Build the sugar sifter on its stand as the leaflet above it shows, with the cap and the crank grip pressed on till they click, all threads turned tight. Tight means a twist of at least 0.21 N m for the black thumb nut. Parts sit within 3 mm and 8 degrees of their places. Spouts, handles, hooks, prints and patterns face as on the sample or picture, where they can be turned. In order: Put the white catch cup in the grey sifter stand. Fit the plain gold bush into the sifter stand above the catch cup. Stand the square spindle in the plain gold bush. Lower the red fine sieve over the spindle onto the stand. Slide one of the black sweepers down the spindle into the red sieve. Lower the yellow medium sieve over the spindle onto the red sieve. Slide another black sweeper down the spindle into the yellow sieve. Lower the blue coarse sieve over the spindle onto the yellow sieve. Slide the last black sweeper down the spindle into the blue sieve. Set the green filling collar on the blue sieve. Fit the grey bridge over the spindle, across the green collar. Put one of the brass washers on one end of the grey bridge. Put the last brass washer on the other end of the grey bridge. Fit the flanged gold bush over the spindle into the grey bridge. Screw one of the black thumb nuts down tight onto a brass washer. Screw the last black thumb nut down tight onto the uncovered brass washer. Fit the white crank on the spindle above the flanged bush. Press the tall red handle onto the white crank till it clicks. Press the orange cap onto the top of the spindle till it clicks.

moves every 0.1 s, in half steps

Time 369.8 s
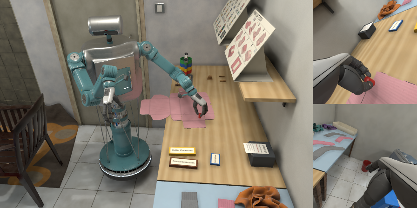C532 R441677514528595488465498406096t515483620i521610623m504611622e394685570 L560728585503600498414504550010t516467624i524443625m506442625e529698670

L533492616502492500500
L531492614500492500500t500489497e517462613
L531492614500492500500
L531492614502492500500
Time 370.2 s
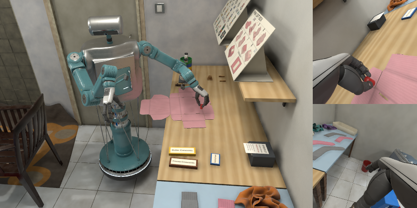C532 R441677514528595488465498406096t515483620i521610623m504611622e394685570 L566726609503600498411504545010t515467624i524443625m506442625e532691694

L531490614502492500500
L529490611502492500500
L523482611502490500500
L515472611502490500500
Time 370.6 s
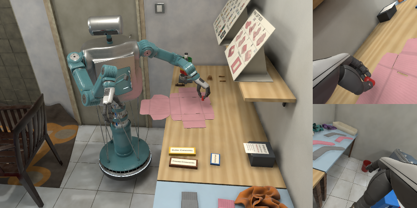C532 R441677514528595488465498406096t515483620i521610623m504611622e394685570 L572724632503600498409504540010t515467624i524443625m506442625e526686713

L505460610502490500500
L497452608502490500500
L493448608502490500500
L493448608502490500500
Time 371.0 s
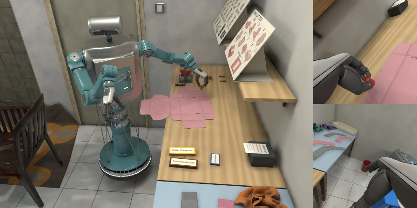C532 R441677514528595488465498406096t515483620i521610623m504611622e394685570 L571714655503600498406504534010t515467624i524443625m506442625e513688726

L491448608500492500500
L491448606500492500500
L491448606502490502500
L493448606502490502500
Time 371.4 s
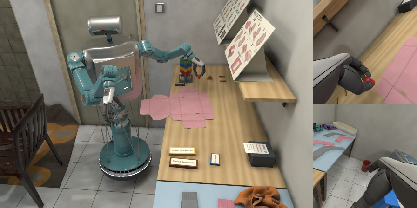C532 R441677514528595488465498406096t515483620i521610623m504611622e394685570 L569703677503600499404504528010t515467624i524443625m506442625e501688734

L493448606502490500500e459486528
L493448606500490500500e461482528
L491448604500492500500
L491448604500492500500t499490497
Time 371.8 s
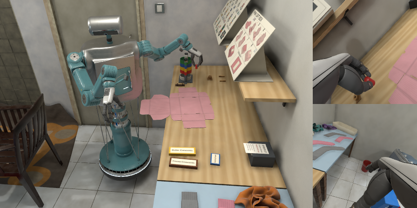C532 R441677514528595488465498406096t515483620i521610623m504611622e394685570 L567692699504600499403504522010t515467624i524443625m506442625e492685739

L491448606502490500500
L493446606502490500500
L491448604502492502500
L487452600500492502500
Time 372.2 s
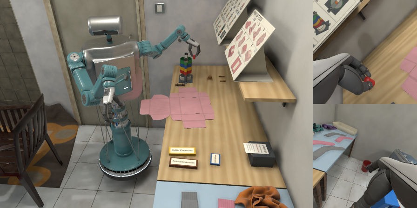C532 R441677514528595488465498406096t515483620i521610623m504611622e394685570 L565680721503600499401503516010t514467624i524443625m506442625e488680743

L472462589500492500500
L455478574
L444504552502496500500
L447526532
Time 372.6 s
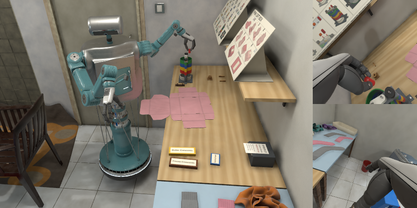C532 R441677514528595488465498406096t515483620i521610623m504611622e394685570 L556676737503600499401503512010t514467624i524443625m506442625e480678745

L465534514
L484530503
L496518500
hold
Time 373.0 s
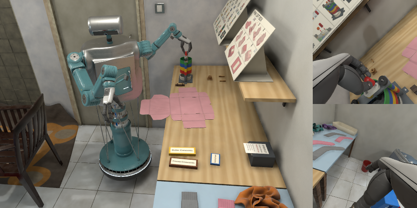C532 R441677514528595488465498406096t515483620i521610623m504611622e394685570 L552682739503600500401503512010t514467624i524443625m506442625e474683743

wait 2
L500500500
L496502500498500498500
L496506500
L498510500498500500500
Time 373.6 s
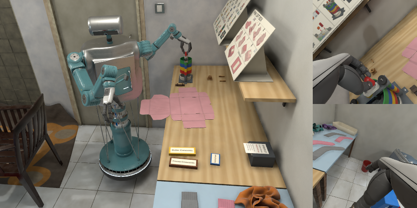C532 R441677514528595488465498406096t515483620i521610623m504611622e394685570 L551682739504600499401504511010t514467624i524443625m506442625e474684743

L500512498
L500512500
L500512500
L498510500
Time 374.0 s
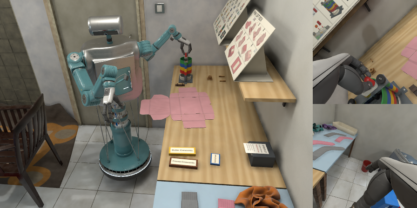C532 R441677514528595488465498406096t515483620i521610623m504611622e394685570 L551685739504600499401504512010t514467624i524443625m506442625e473685742

L498506500
L500502500
hold
hold
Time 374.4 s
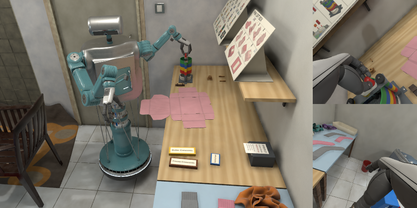C532 R441677514528595488465498406096t515483620i521610623m504611622e394685570 L551686739504600499401504511010t514467624i524443625m506442625e473685742

hold
Lt501490497
L502500500
hold
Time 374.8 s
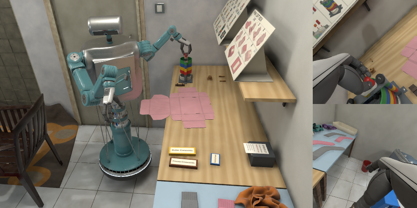C532 R441677514528595488465498406096t515483620i521610623m504611622e394685570 L551686739504600499401504511010t515467624i524443625m506442625e473685742

hold
hold
Lt500495499i499503500m500503499
Lt499500500i500501500m500501500
Lt500501500i500499500m500499500
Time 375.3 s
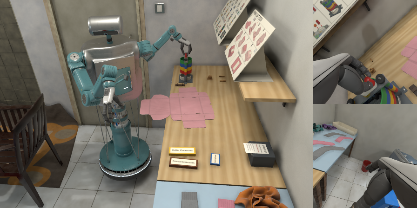C532 R441677514528595488465498406096t515483620i521610623m504611622e394685570 L551686739504600499401504512011t515468624i524443625m506442626e473685742

Lt500501500i500498500m500498500
Lt500501500i500497500m500497500
Lt500502500i500497500m500497500
Lt500504500i500496500m500496500
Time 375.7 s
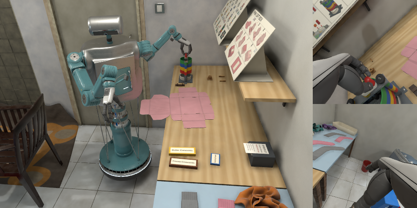C532 R441677514528595488465498406096t515483620i521610623m504611622e394685570 L551686739504600499401504511016t514470624i524440625m506439626e473685742

Lt501503500i500495500m500495500
Lt501501500i500496500
Li500497500
L500490500m501499500
